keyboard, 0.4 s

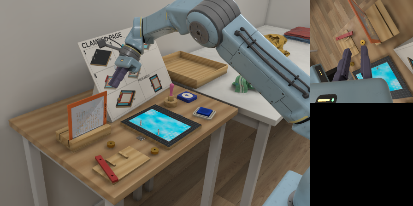R -111 394 880, -46 74 -49, -46 27 85, 22. Camera 1383, 2 46 89, 100 -5 0

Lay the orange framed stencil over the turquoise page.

> a40 r12 s15 i10 q13 j1
